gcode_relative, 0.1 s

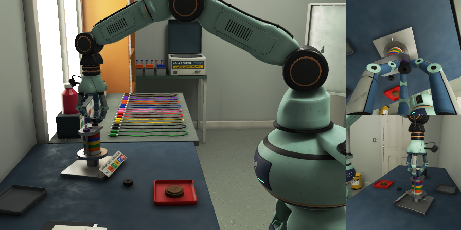R 620 -206 172, 0 -1 -100, -90 -45 0, 23, tips 0 -17 146, 18 11 146, -17 11 146. Base. Camera 416 1029 516, -5 -96 -26, -100 5 0

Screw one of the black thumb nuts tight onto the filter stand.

G91 G1 X0.0 Y0.0 Z0.0 A0.0 B0.0 C0.7 S24.6
M100 (thumb) 0.0 -3.2 0.5
M100 (index) 3.3 2.5 1.1
M100 (middle) -3.6 2.1 1.0
